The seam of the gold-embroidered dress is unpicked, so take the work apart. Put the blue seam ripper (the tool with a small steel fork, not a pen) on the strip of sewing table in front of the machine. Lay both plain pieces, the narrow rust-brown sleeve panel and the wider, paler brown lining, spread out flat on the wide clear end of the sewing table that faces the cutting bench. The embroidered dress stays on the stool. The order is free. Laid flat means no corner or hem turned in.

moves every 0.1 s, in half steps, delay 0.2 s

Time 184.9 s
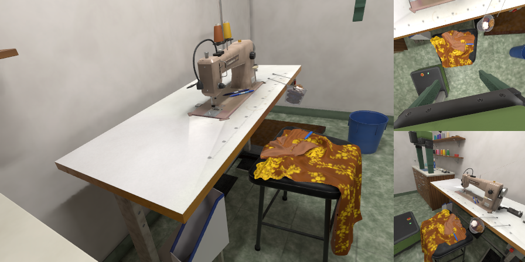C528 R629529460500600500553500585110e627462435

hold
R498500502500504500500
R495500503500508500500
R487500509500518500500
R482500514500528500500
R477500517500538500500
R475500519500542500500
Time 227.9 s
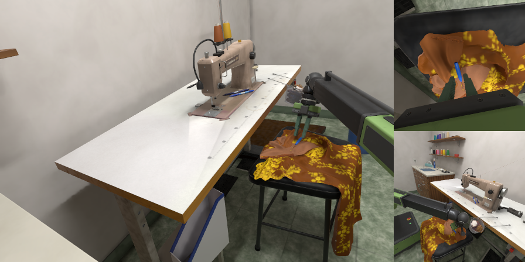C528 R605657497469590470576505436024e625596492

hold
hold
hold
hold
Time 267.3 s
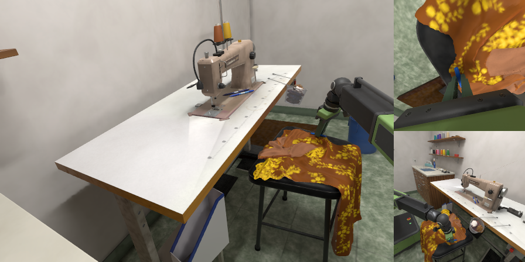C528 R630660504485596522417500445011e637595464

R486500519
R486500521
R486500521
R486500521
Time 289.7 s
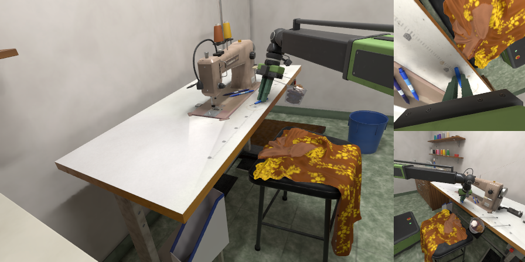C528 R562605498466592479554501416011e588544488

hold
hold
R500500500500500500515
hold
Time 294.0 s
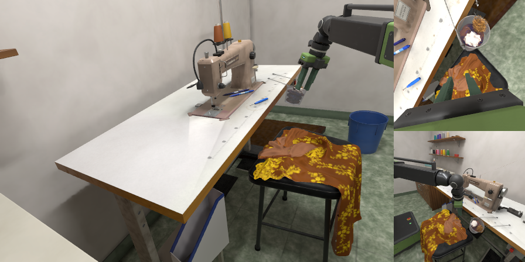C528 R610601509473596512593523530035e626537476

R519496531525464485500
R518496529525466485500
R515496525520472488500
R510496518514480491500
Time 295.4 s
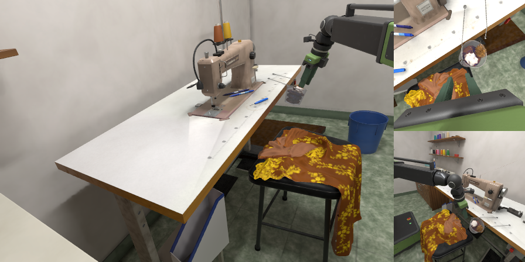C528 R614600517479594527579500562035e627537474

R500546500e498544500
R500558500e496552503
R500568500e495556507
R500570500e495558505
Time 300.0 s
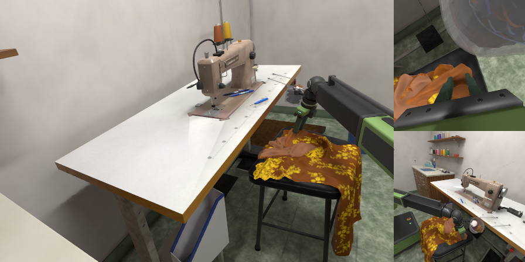C528 R612661519483596522579500562035e622597480

R500510500500500498496
R500512500
R500510500500500500503
R500500500e500498500
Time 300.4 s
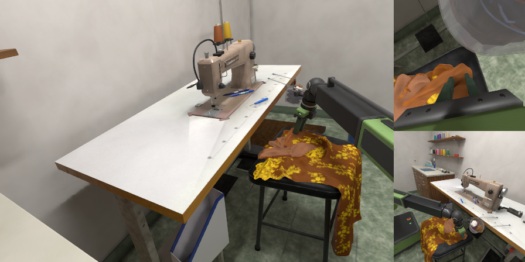C528 R612662519483596522579500562031e622598480

hold
hold
hold
hold
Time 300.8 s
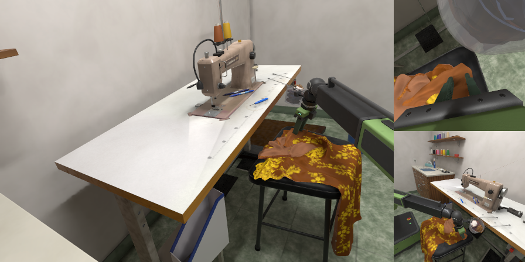C528 R612662519483596522579500562033e622598480

R498500500500500500490
R498500500500500500490
R500500500500500500490
R500500502500500500490
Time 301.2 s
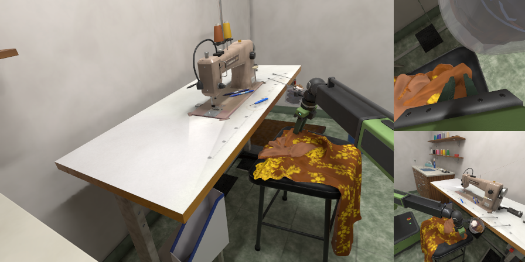C528 R612662519483596522579500562024e622598480

R500500502500500500490
R500500502500500500494
R500500500
hold
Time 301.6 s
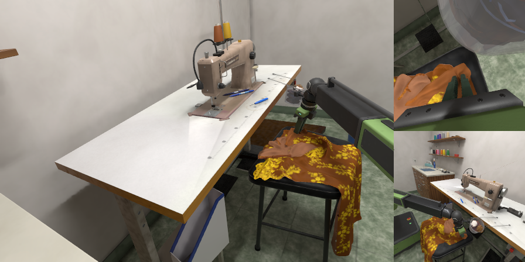C528 R612662519483596522579500562007e622598480

hold
hold
hold
R500494500
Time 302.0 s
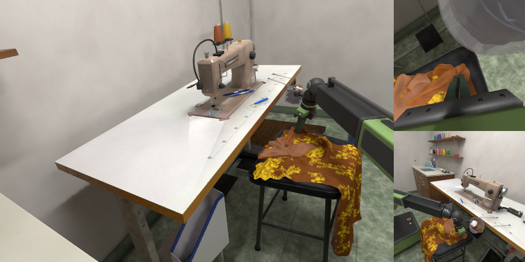C528 R612662519483596522579500562006e622598480

R500490500
R500490500
hold
hold
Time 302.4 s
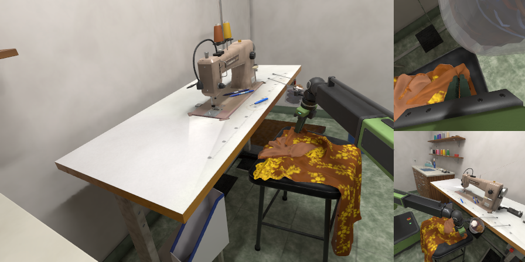C528 R612661519483596522579500562006e622597480

R500498500500500500495
hold
hold
hold
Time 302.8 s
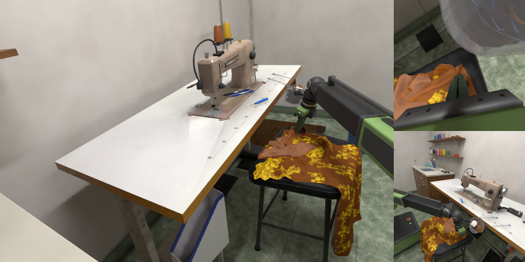C528 R612661519483596522579500562002e622596480

hold
hold
R500498500
R500488500e498488500
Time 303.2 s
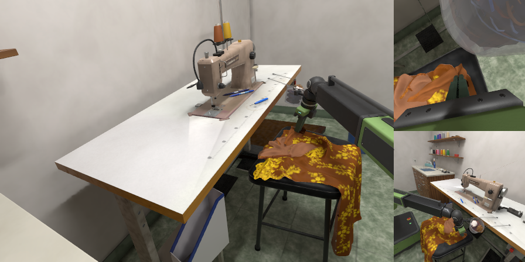C528 R612661519483596522579500562002e622596480

R500476500e498476500
R500470500e498470500
R500476500e498476500
hold
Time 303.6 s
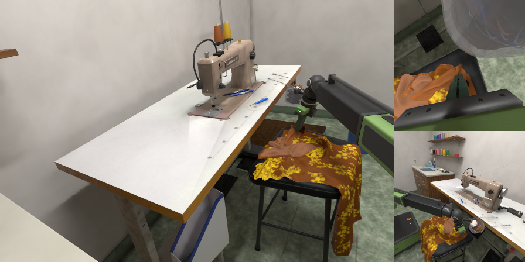C528 R612658519483596522579500562002e622593480

hold
hold
R503498493505500503500
R505494485507500505500
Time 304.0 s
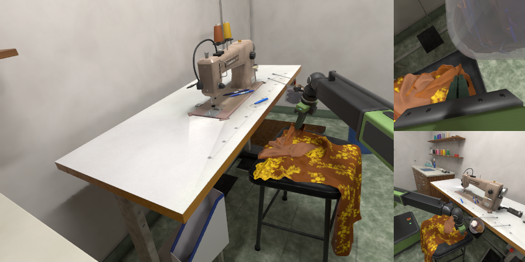C528 R612656519483596522579500562002e622592480

R507490476510500508500
R507488476510500508500
R505492483507500507500
R502496491
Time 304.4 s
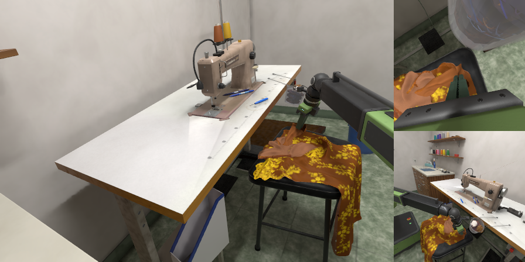C528 R613655517480595526579500562002e624592476

hold
hold
hold
R500498500
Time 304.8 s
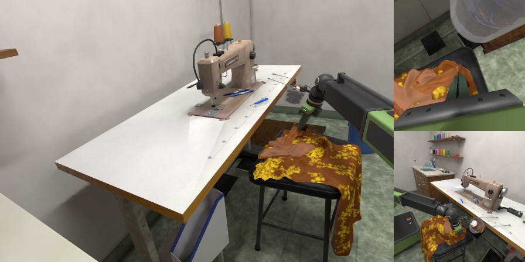C528 R613655515478593528579500562002e626592471

R500490500e500492498
R500480500e500480498
R500466500e500468498
R500454500e500456498
R500444500e501448496
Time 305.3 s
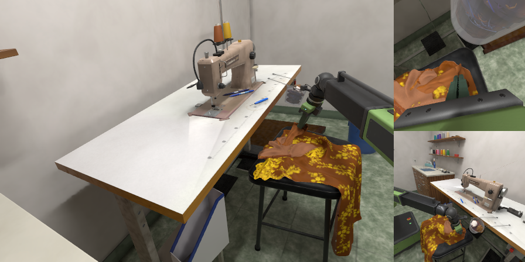C528 R613652515478593528579500562002e626589471

R500434500e503444493
R500428500e506442489
R500430500e505442493
R500430500e503444493
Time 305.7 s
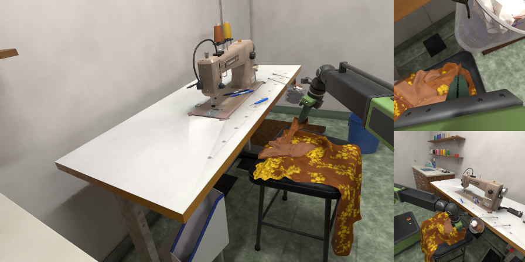C528 R613644515478593529579500562002e626582471

R500432500e502444498
R500434500e500444498
R500434500e500444498
R500432500e502444498
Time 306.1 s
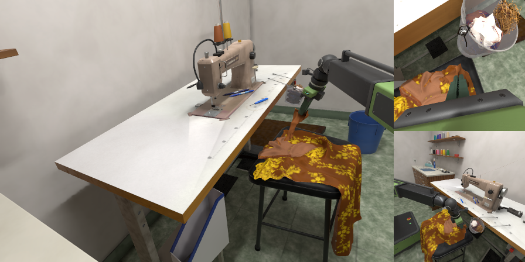C528 R613632515477593529579500562002e627570470

R500432500e501444496
R500432500e500444498
R498434500e500444498
R498432500e500444498
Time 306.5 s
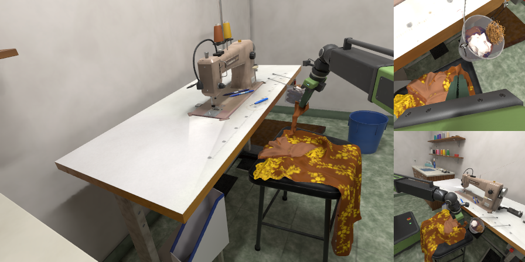C528 R613622515477593529579500562002e627560470

R500432500e500444498
R500432500e502444498
R500432500e502444498
R500432500e502444498
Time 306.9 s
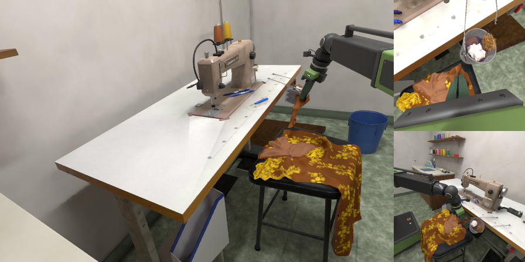C528 R613612515477593529579500562002e626550470

R500432500e500444498
R500436500e498444500
R500444500e495444505
R500458500e495454507
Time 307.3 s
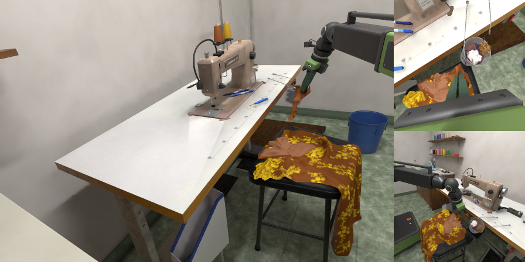C528 R613602515477593529579500562002e626540470

R500474500e497472505
hold
hold
hold
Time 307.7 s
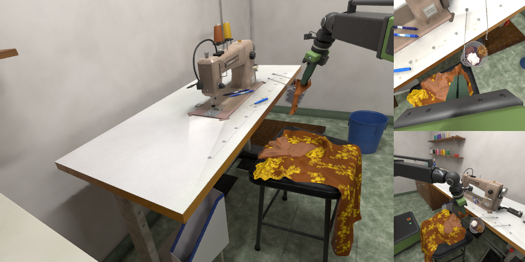C528 R613596515478594528579500562002e626534471

hold
hold
hold
hold
